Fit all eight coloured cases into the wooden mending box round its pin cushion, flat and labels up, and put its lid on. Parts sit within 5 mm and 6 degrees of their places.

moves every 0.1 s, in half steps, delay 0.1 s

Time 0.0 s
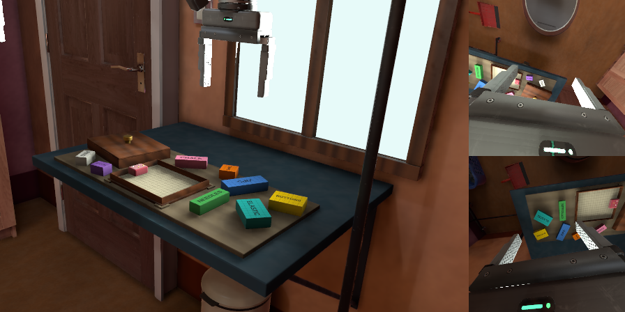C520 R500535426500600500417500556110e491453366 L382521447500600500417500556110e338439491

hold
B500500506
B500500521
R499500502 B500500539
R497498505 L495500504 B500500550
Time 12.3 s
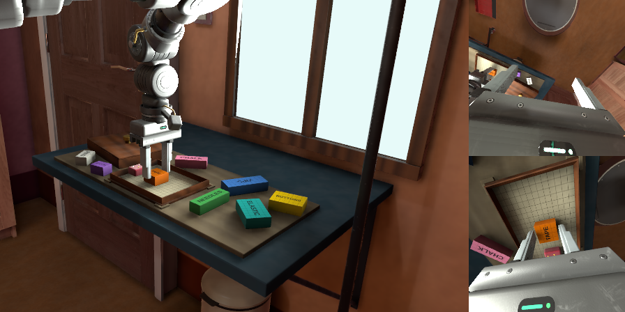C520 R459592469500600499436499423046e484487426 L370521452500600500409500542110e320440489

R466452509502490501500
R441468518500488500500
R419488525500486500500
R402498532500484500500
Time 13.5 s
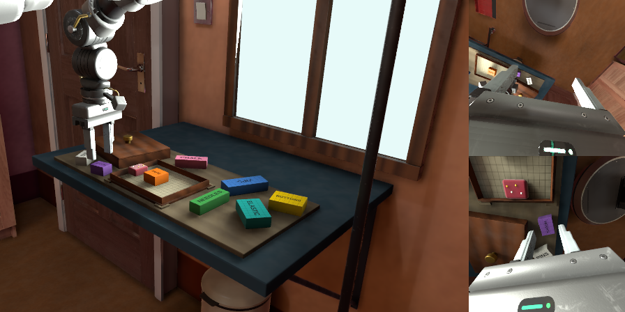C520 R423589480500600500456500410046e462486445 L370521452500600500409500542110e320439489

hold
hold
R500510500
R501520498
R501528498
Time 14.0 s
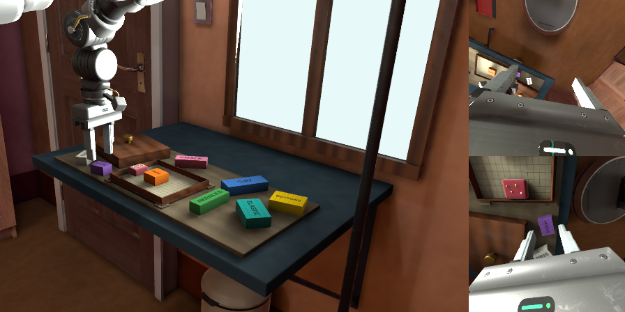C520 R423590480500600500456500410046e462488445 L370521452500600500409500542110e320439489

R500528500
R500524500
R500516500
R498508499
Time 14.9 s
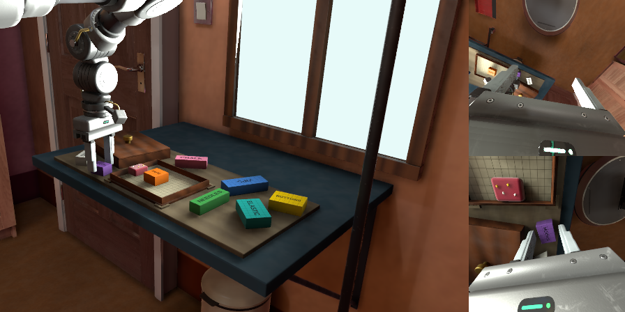C520 R423596480500600500456500410046e461492446 L370521452500600500409500542110e320439489

hold
hold
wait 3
R500486500
R500472500
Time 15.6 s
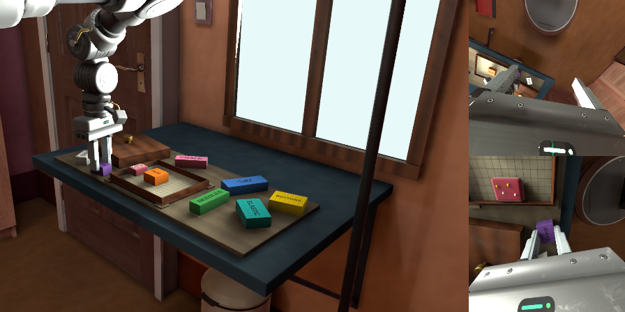C520 R423596480500600500456500410029e461492446 L370521452500600500409500542110e320439489

R500460500e500464496
R501454498
R514458494500502500500
R531466489500508500500
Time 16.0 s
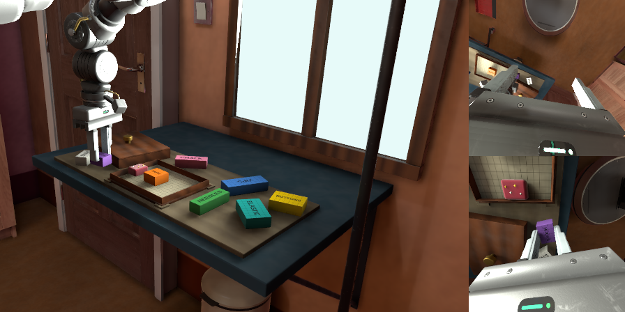C520 R424588480500600500456500410029e463484444 L370521452500600500409500542110e320439489

R556480480500510500500
R578492471500512500500
R594502463500512500500
R600502460500514500500e567496438
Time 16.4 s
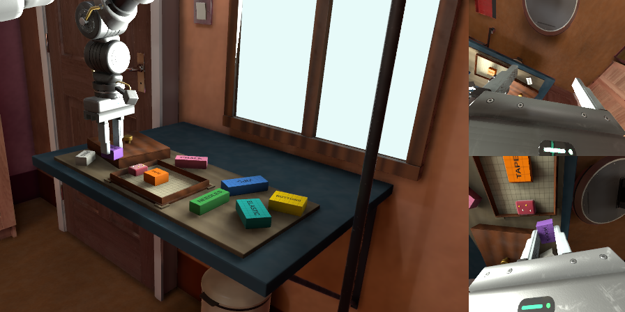C520 R436584475500600500450500414029e474483435 L370521452500600500409500542110e320439489

R600500460498514499500e560492437
R599500462498512499500e557494435
R590504466500512500500e550502440
R578508471500512500500e544516446
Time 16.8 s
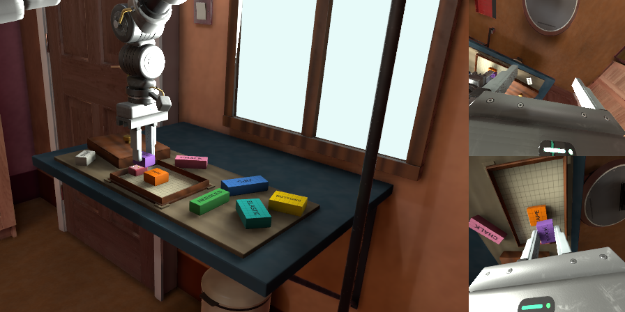C520 R457585467500600500442500419029e486482422 L370521452500600500409500542110e320439489

R556510480500510500500e536528458
R537512486498510499500
R517508493
R504506497
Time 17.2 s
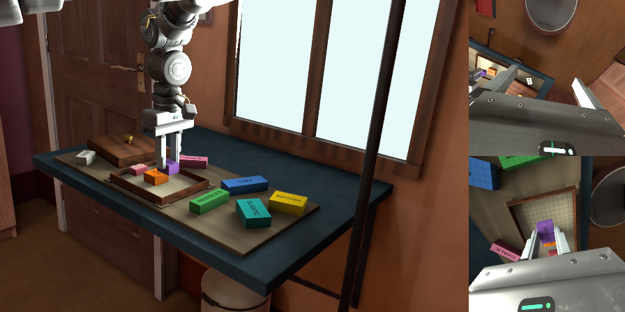C520 R467586463500600500437500423029e491486416 L370521452500600500409500542110e320439489

hold
hold
hold
R499504502503500499500
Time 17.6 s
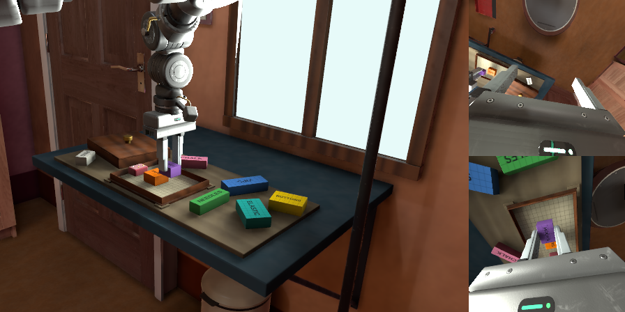C520 R468587462500600499436500423029e491486416 L370521452500600500409500542110e320439489

R499508502
R500512500
R500514500
R500518500
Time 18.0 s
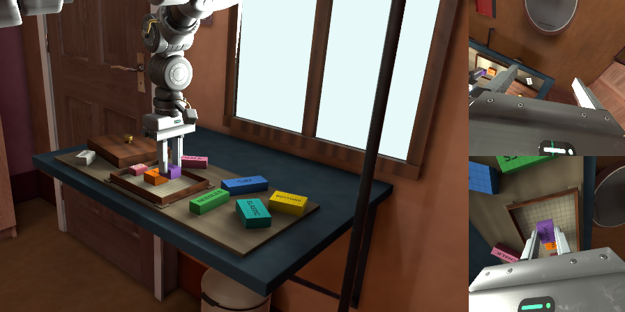C520 R468589463501600500436501423029e491488416 L370521452500600500409500542110e320439489

R500522500
R500520500
R500518500
R498512499
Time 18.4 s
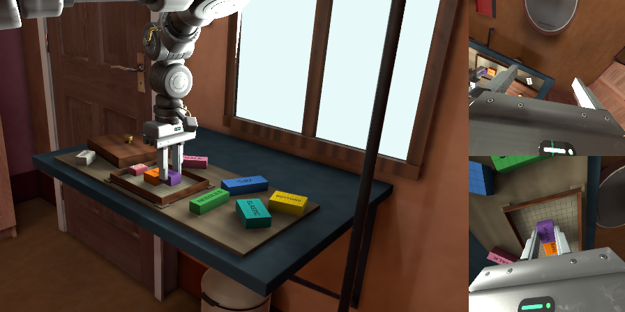C520 R468593463500600500436501423029e491491417 L370521452500600500409500542110e320439489

R498508499500500500507
hold
hold
R500500500
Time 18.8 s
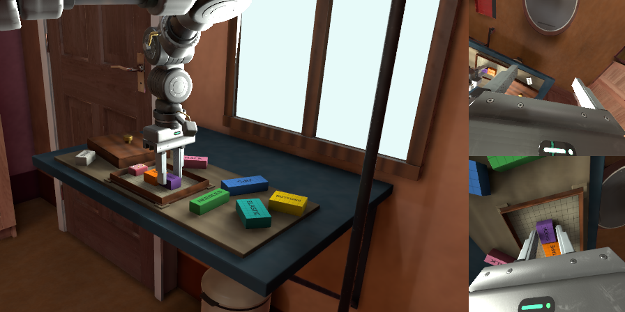C520 R468595463500600500436501423036e491492417 L370521452500600500409500542110e320439489

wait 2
R500486500
R503470499500498500540
R511454492500488500540
R525452482500476500540
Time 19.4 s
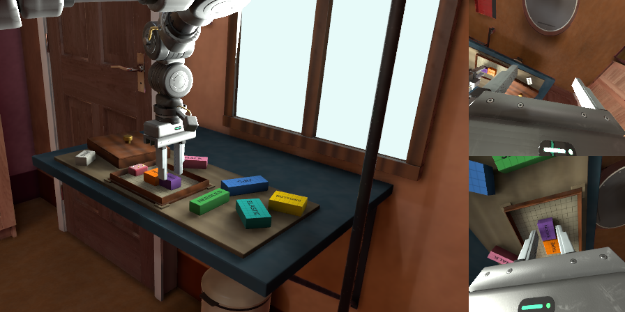C520 R468591463500600500437501422036e491490416 L370521452500600500409500542110e320439489

R545468470500468500540
R564488457500462500540e534500436
R577500448500458500527e535508428
R585500445500458500500
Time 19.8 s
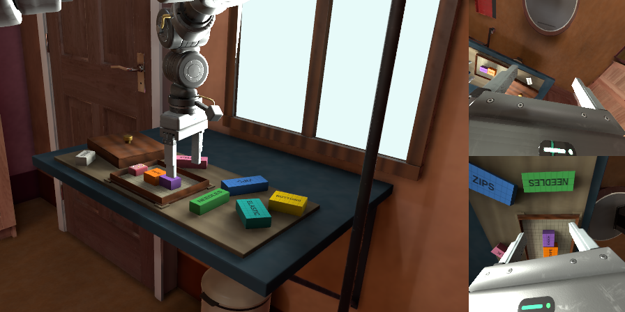C520 R481586454500600501461501408098e498487403 L370521452500600500409500542110e320439489

R585500445500460500500e529514427
R586500444498460499500
R584500443498460499500
R585500445501458498500
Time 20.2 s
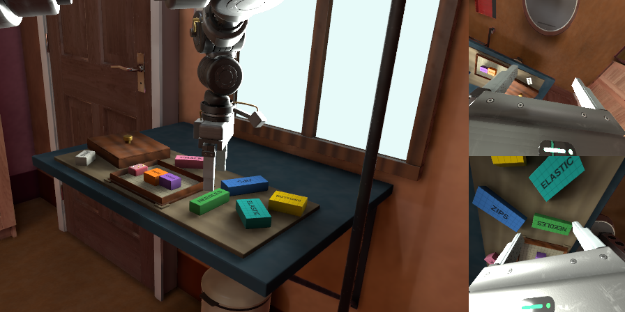C520 R498585442500600500489500401098e503488388 L370521452500600500409500542110e321439489

R576506450501458498500e514516439
R566514456500458500500
R546514468498464499500
R530510482500474500500
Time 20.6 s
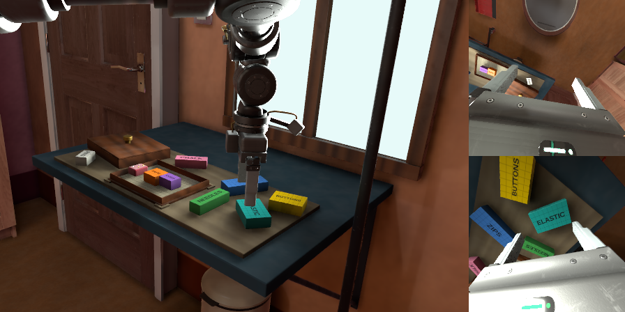C520 R511587434499600500515501401098e505491380 L370521452500600500409500542110e320440489

R514508491501486498500
hold
R498502499
R500500500500500500500
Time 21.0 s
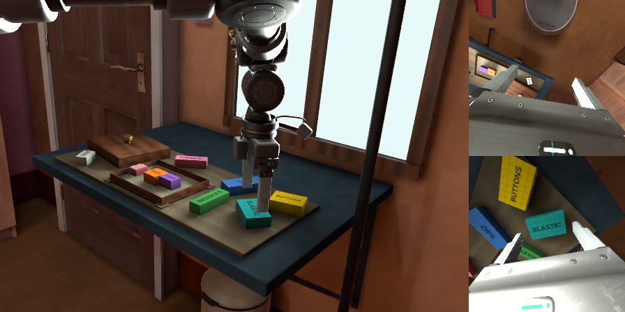C520 R514589432500600501524501403098e505492378 L370521452500600500409500542110e320439489

hold
hold
R499510502
R499520502498500499500
R499528502e502528505
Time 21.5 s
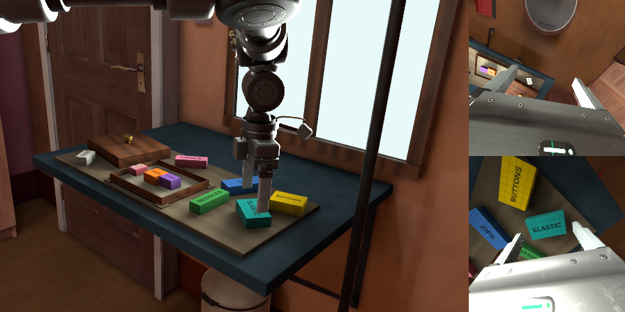C520 R514589432500600501524501403098e505492378 L370521452500600500409500542110e320439489

R500528500e501528503
R499524497
R500516500
hold
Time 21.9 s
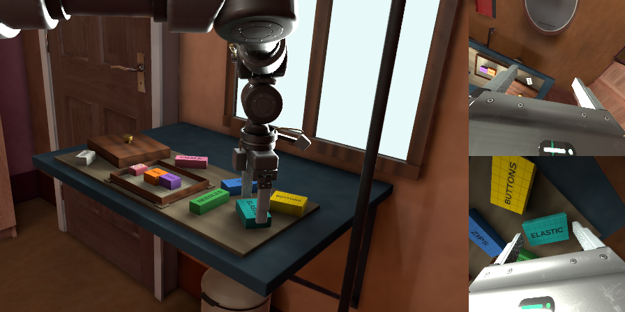C520 R514596432500600500524500403098e505497379 L370521452500600500409500542110e320440489

hold
R498500499
R498500499500500500481
hold
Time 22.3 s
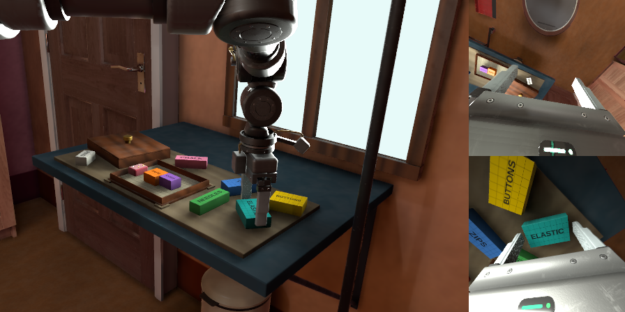C520 R514596432500600500524500403098e505497379 L370521452500600500409500542110e320440489

hold
R500500500
hold
hold
R500500500500500500497
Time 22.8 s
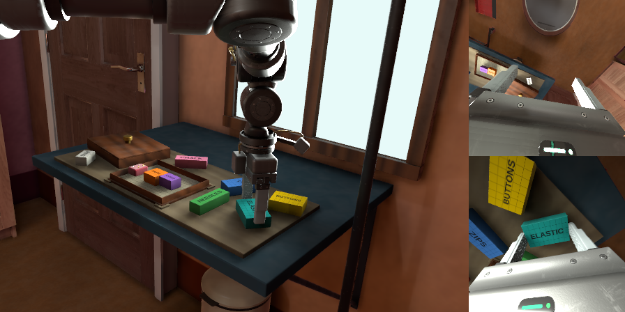C520 R514596432500600500524500403081e505497380 L370521452500600500409500542110e320440489

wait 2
R500486500
R500472500
R500460500
R497454501500498500500
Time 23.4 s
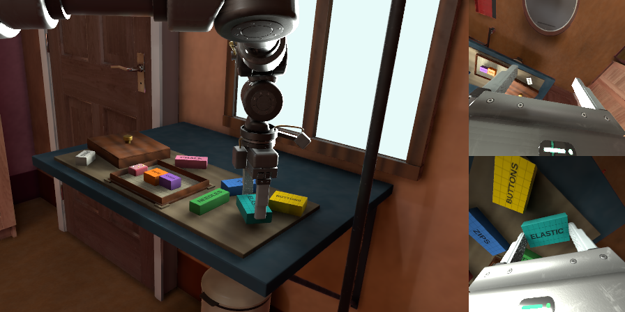C520 R514591432500600500524500403081e505495378 L370521452500600500409500542110e320440489

R487456511500492500500
R474466525500484500500
R455480542500478500500
R440492559499474502500
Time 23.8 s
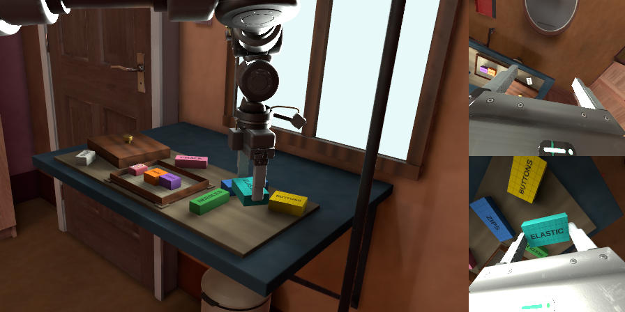C520 R510585435501600500531500405081e505492379 L370521452500600500409500542110e320440489

R426498572499472502500e482488577
R420500575500472500500e477488583
R419500577501472498500
R420500575500472500500
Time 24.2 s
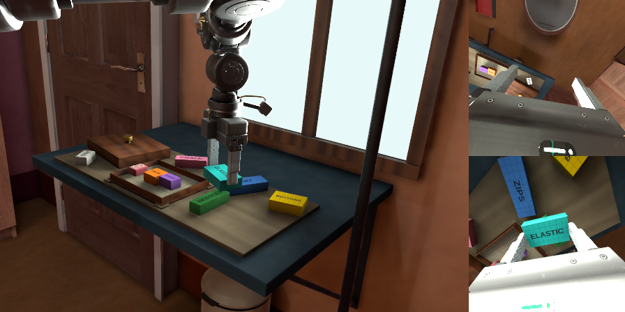C520 R493584452501600500551500414081e500490397 L370521452500600500409500542110e320440489

R418498579500472500500
R419500577500472500500
R428504568502472501500
R438508558502472501500
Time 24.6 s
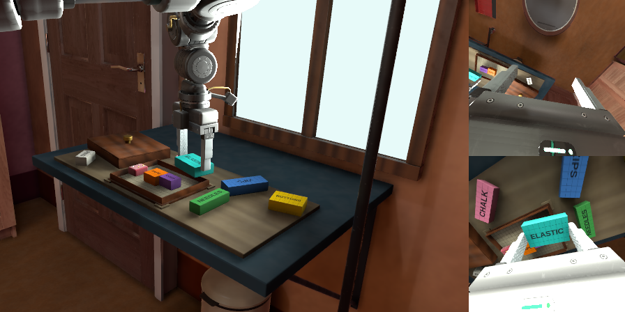C520 R477585468500600500568500426081e492490414 L370521453500600500409500542110e320440489

R455512542500478500500
R471510525500482500500e479502532
R486508513e491496513
R495506504
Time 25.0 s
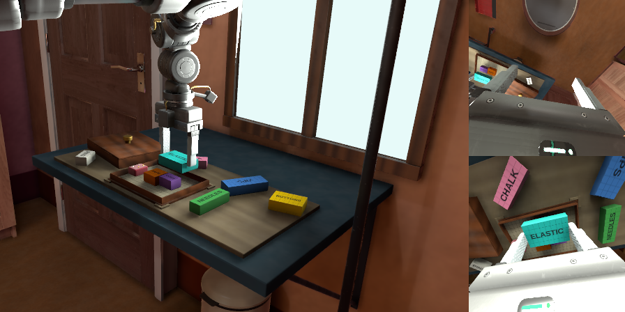C520 R470587474500600500577500436081e487491422 L370521453500600500409500542110e320439489

hold
hold
hold
R500502500
R500506500
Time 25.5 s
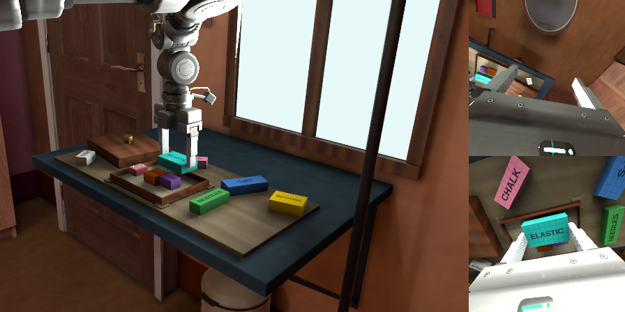C520 R470587474500600500577500436081e487491422 L370521452500600500409500542110e320439489

R501512498
R501514498
R500518500
R500522500
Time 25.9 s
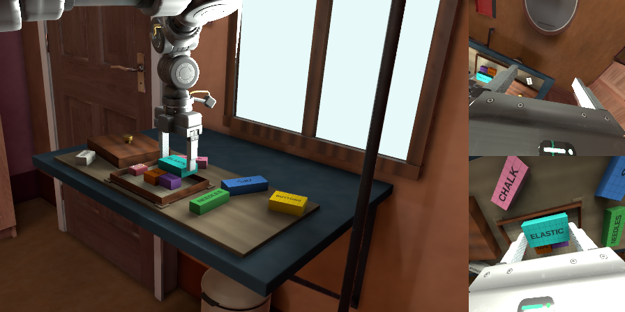C520 R470590474500600500577500436081e487493422 L370521452500600500409500542110e320439489

R500522500
R500516500
R500512500
R500508500500500500507
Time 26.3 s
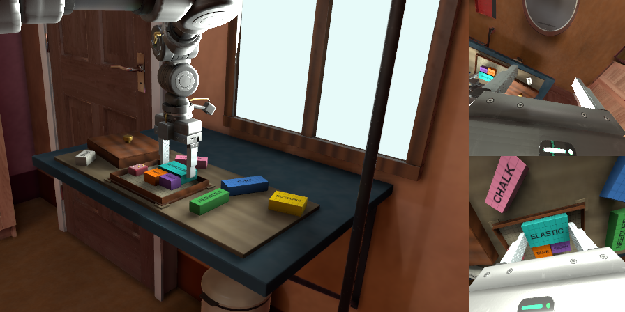C520 R470594474500600500577500436081e487495423 L370521452500600500409500542110e320439489

hold
hold
hold
hold
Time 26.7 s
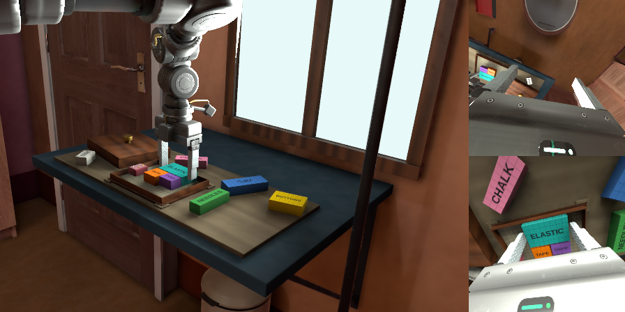C520 R470595474500600500577500436088e487496423 L370521452500600500409500542110e320439489

hold
R498486499
R497470501500498500460
R486456504500494500460
R470454509500488500460
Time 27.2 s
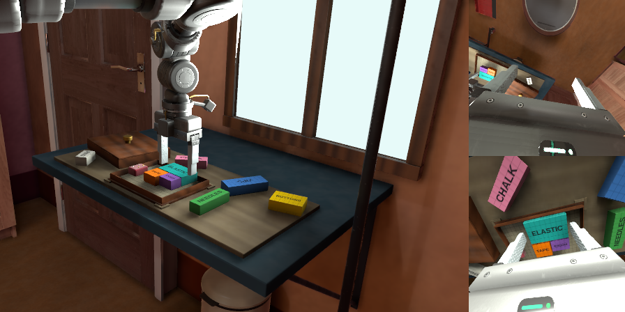C520 R469590474500600500578500437075e487493423 L370521452500600500409500542110e320439489

R445468519500482500471
R425488526500478500500
R412498530500476500500
R406500532500478500500e446496555
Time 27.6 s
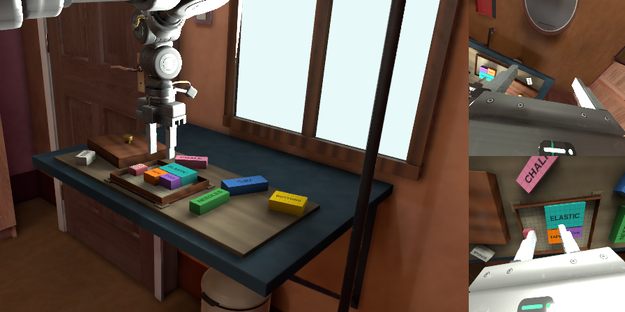C520 R456585479500600500586500449046e481490430 L370521452500600500409500542110e320439489

R403500535500478500500e441496557
R404500533500478500500e437498555
R401500534499476502500
R401500534499476502500
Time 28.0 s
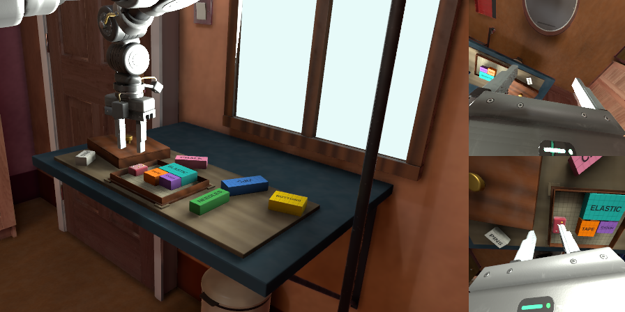C520 R438586485500600500592500462046e471490439 L370521452500600500409500542110e320439489

R404500533500478500500
R406500532500478500500
R413506529500478500500
R425512526502478501500
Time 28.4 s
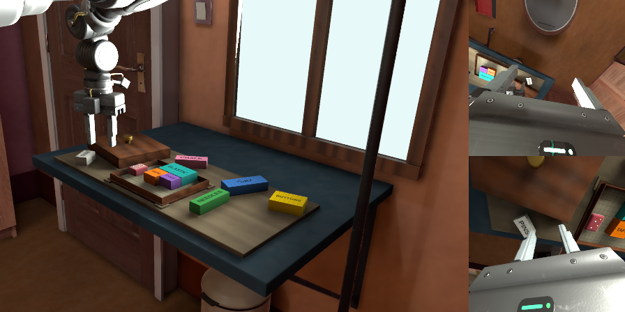C520 R416586493500600500598500479046e452491451 L370521452500600500409500542110e320439489

R448514518502482501500
R467512512500486500500
R486508506500492500500
R495504502
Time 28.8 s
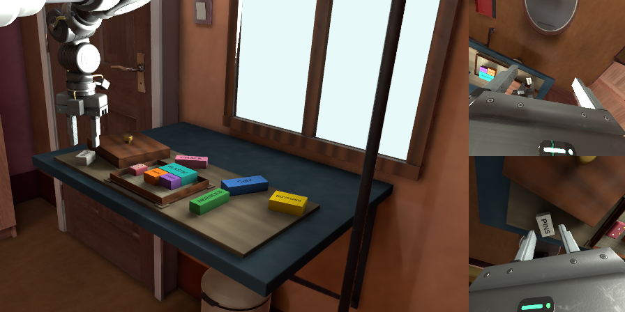C520 R408588496500600500599500489046e445493454 L370521452500600500409500542110e320439489

R500502500
hold
hold
hold
R500508500
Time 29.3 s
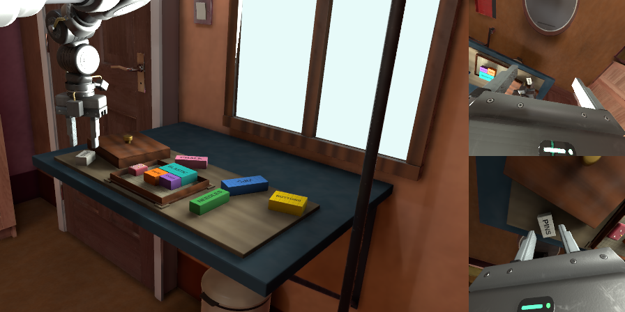C520 R408589496500600500599500490046e445493455 L370521452500600500409500542110e320439489

R500516500
R499522497
R501522498
R500520500
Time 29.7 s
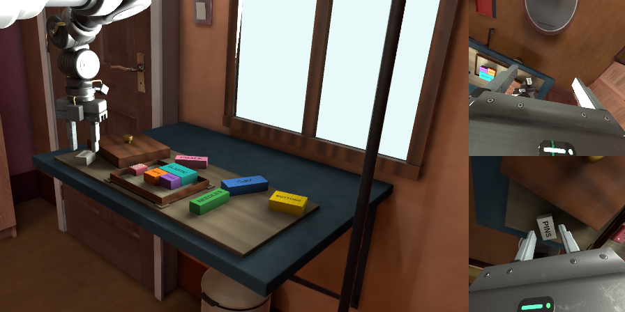C520 R408592496500600500599500490046e444495455 L370521452500600500409500542110e320439489

R500514500
hold
R500502500
R500500500500500500481
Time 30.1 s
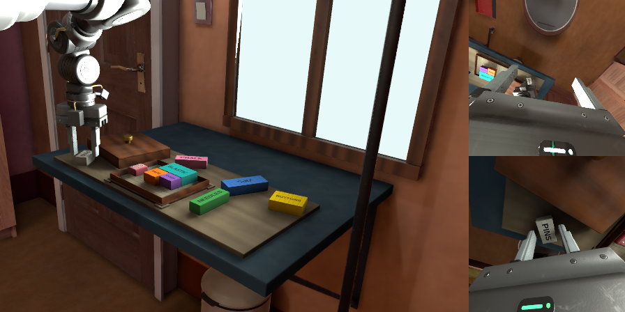C520 R408595496500600500599500490046e444497455 L370521452500600500409500542110e320439489

hold
hold
hold
hold
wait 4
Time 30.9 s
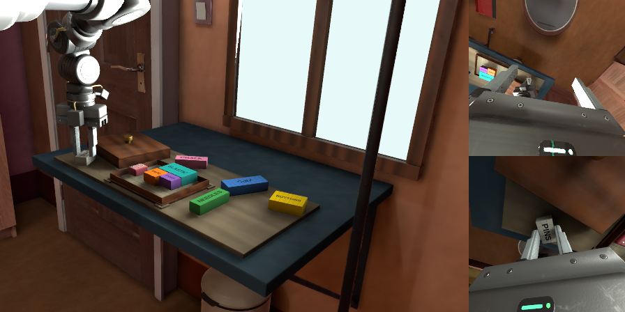C520 R408595496500600500599500490029e444497455 L370521452500600500409500542110e320439489

hold
R500488500500500500497
R500474500
R500458500
R501454498
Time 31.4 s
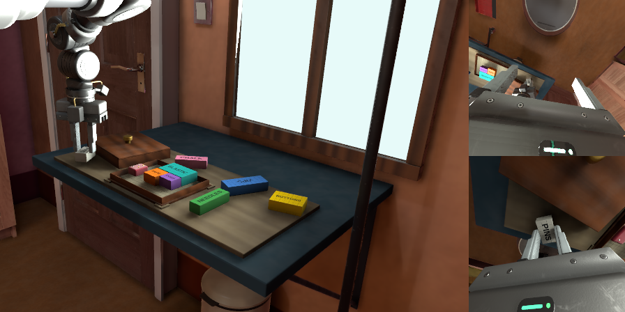C520 R408590496500600500599500490029e445494455 L370521452500600500409500542110e320439489

R514456499500508500500e514462491
R531468493500518500500
R557480490500526500500
R579492487499530502500
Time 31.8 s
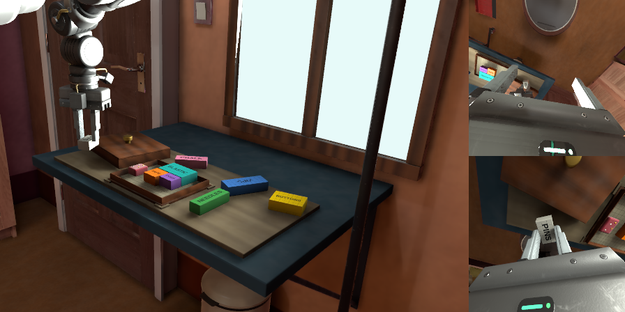C520 R414583495500600500598500479029e450489452 L370521452500600500409500542110e320440489

R596498485499530502500
R600500482500530500500
R602500482500530500500
R602502482498532499500
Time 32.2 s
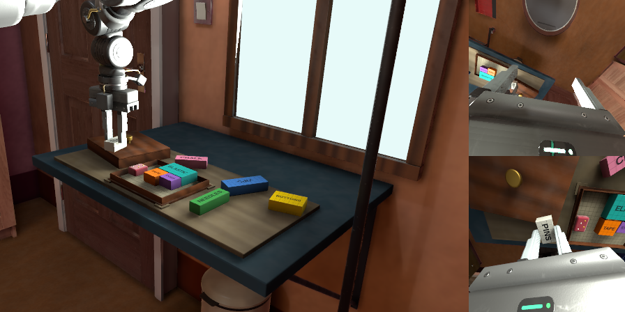C520 R434583491499600500591501458029e464489444 L370521452500600500409500542110e320440489

R593506486498532499500
R577510486500530500500
R557510491500526500500
R535510494501520498500
